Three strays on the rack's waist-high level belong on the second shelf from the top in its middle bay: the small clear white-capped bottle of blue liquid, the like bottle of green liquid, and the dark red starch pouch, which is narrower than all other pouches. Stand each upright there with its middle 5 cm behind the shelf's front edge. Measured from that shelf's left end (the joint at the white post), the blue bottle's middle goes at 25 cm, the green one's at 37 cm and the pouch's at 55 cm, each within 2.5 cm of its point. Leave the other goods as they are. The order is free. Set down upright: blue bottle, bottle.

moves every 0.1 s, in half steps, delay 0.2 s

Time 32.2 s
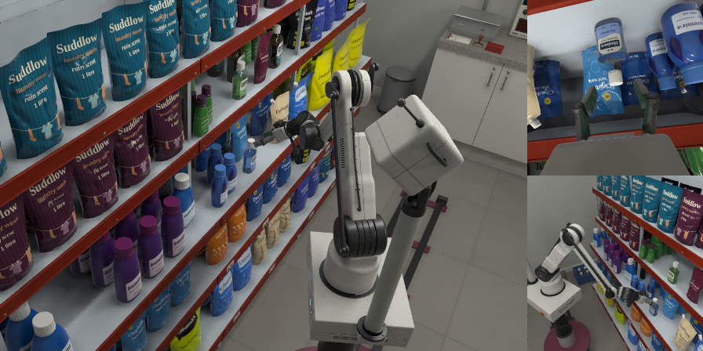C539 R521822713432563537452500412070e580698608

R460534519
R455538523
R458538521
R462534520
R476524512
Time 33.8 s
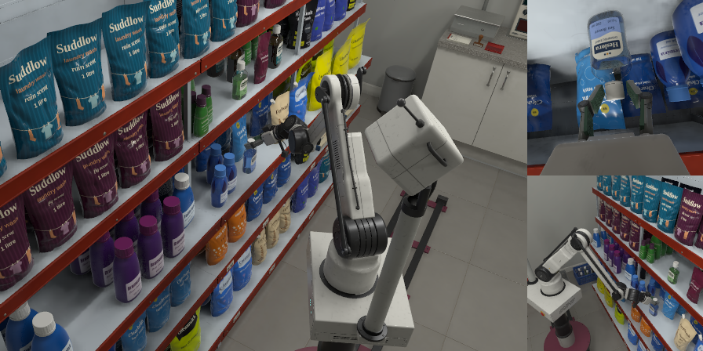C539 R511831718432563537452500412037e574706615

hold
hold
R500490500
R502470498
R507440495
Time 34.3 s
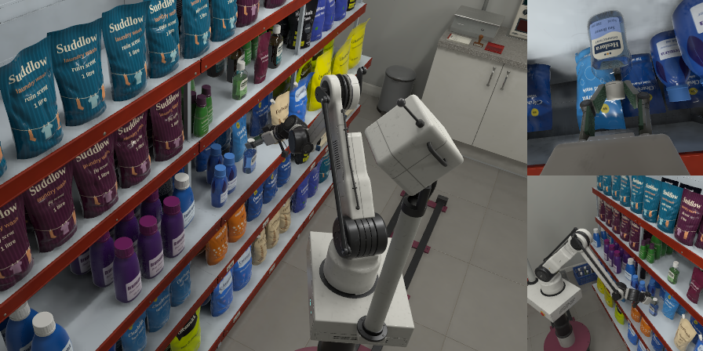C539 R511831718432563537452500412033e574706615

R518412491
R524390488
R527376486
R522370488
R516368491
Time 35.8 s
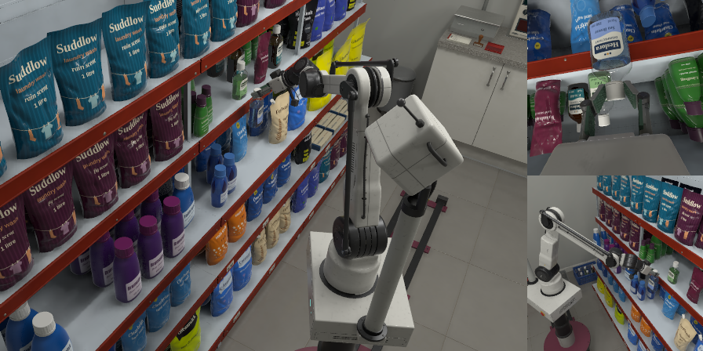C539 R512763710432564537452500412033e584678575

R461412443
R469430454
R479452470
R489474484
hold
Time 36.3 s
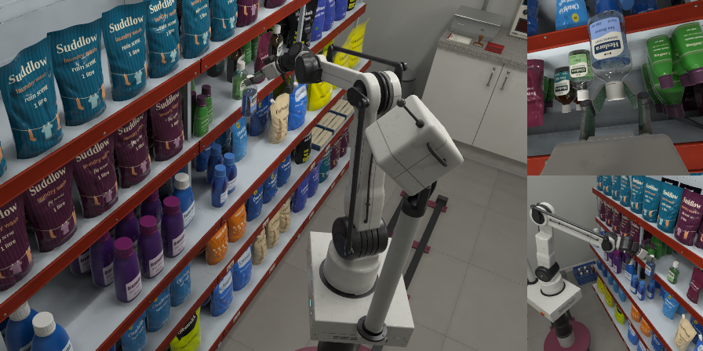C539 R504745698432564537452500412033e586674559

hold
hold
R482502509
R462504520
R437508534
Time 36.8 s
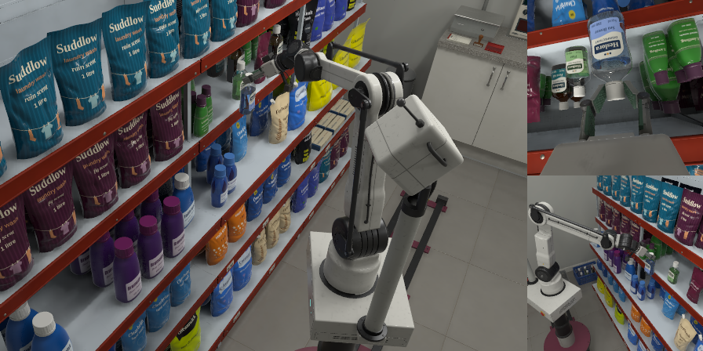C539 R503743697432563537452500412033e587673557

R424510542
R419512545
R420514543
R428516538
R444520531
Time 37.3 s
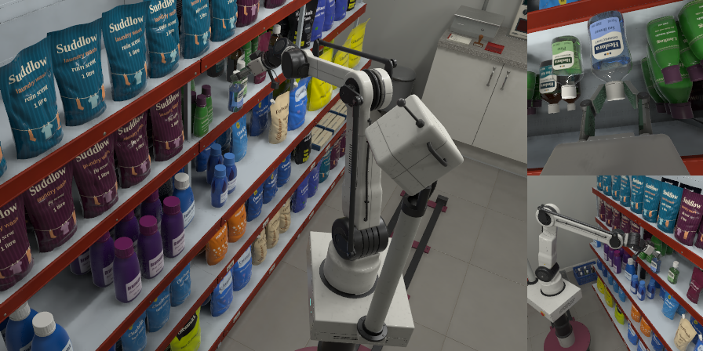C539 R490745704432563537452500412033e582676566

R464524520
R480524511
R491518505
hold
hold
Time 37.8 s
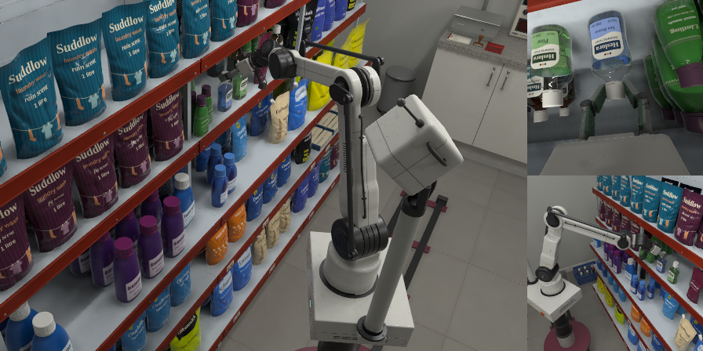C539 R481749709432563537452500412033e576679574

hold
R500500500500500500500
hold
hold
hold
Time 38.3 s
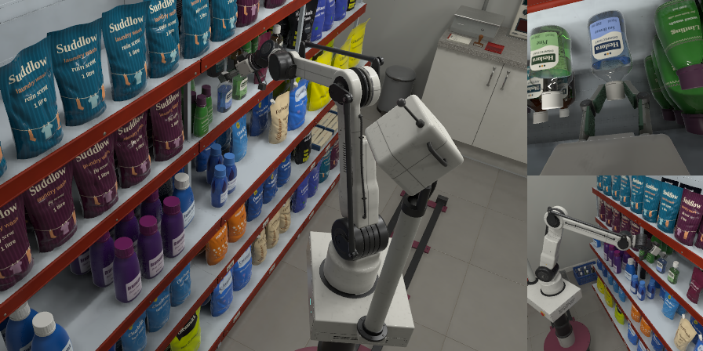C539 R481750710432563537452500412033e576680575

hold
hold
hold
hold
R502498500500500500537
R500500500
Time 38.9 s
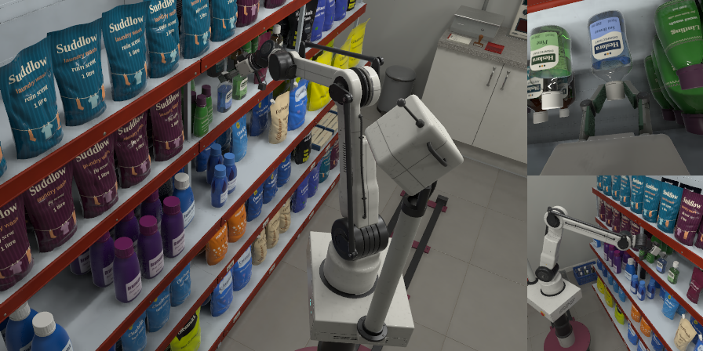C539 R481750710432563537452500412033e576680575

hold
hold
hold
hold
hold
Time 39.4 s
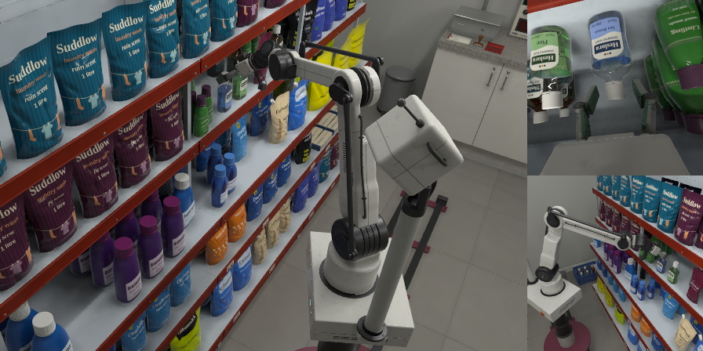C539 R481750710432563537452500412070e576680575

R511500494
R527498484500500498500
R554496471498500498500
R579492455499500496500
R599490446497500495500
R610488440
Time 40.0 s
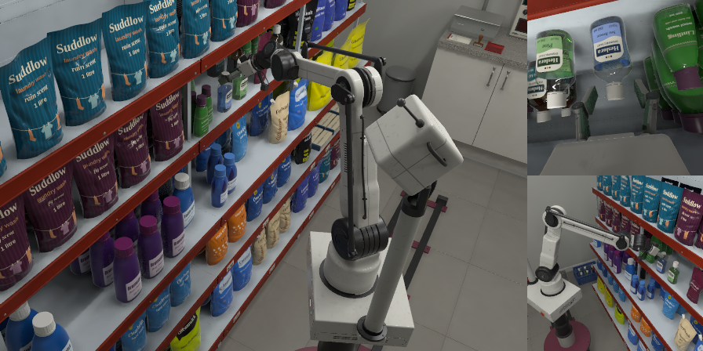C539 R483750708432563537452500412070e578678572

R614488437497500495500
R614490437497500495500
R614488437497500495500
R610488440497500495500
R594490447
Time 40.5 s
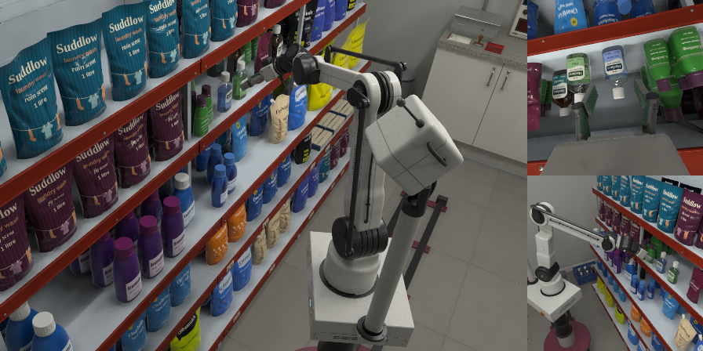C539 R506747696434566536452500412070e587673557

R574492460499500496500
R547496474
R525498486
hold
hold
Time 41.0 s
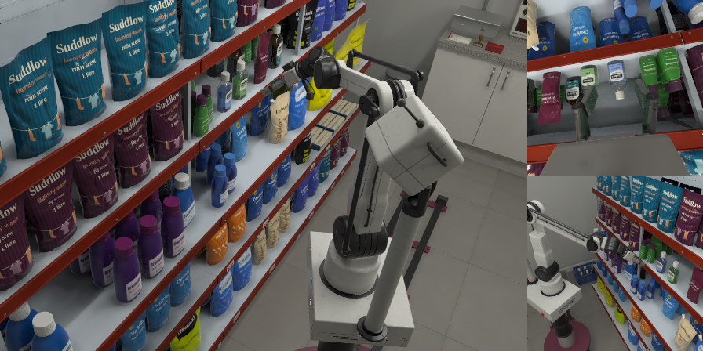C539 R524745686435568535452500412070e592672544

hold
hold
hold
hold
R500500502
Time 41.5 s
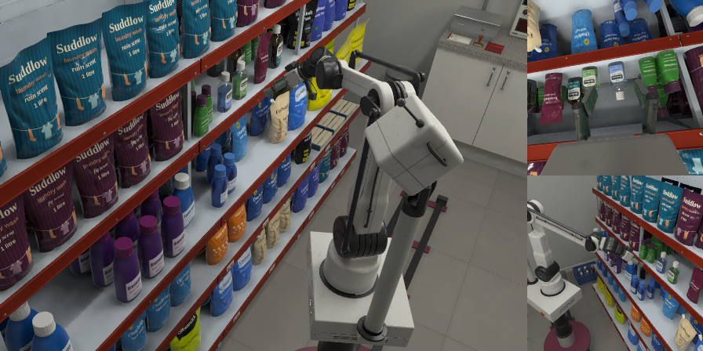C539 R525745685436568535452500412070e592672543

hold
hold
hold
hold
hold
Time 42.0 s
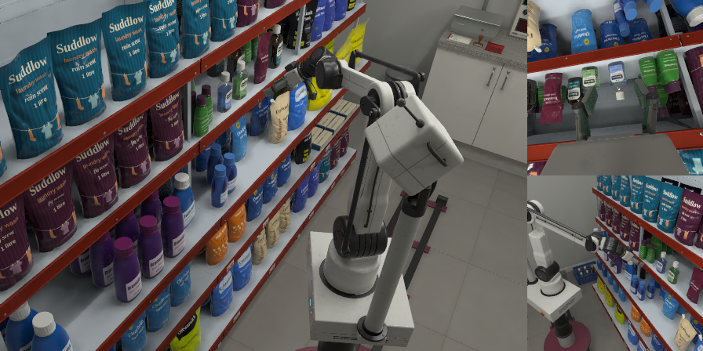C539 R525745685436568535452500412070e592672543

done
